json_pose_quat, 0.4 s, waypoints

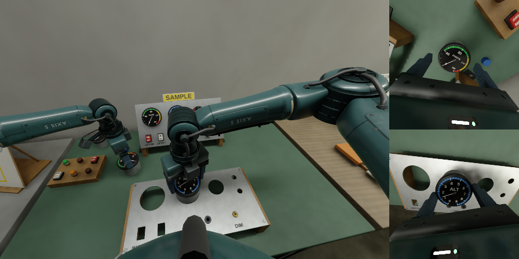R 340 22 138, -1 0 -100, 48 -88 0, 83. L 478 271 86, 0 0 -100, 81 59 0, 99. Base. Head 0 40. Camera 115 0 526, 77 0 -64, 0 -100 0
{"right": {"position": [0.340, 0.022, 0.138], "rotation": [0.001, -0.969, -0.248, 0.003], "gripper": 0.083}, "left": {"position": [0.478, 0.271, 0.086], "rotation": [0.001, 0.451, 0.892, -0.002], "gripper": 0.099}, "base": [0.000, 0.000, 0.000], "head": [-0.002, 0.698]}

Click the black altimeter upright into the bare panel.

{"right": {"position": [0.340, 0.022, 0.118], "rotation": [0.002, -0.970, -0.244, 0.004], "gripper": 0.073}, "left": {"position": [0.478, 0.271, 0.087]}}
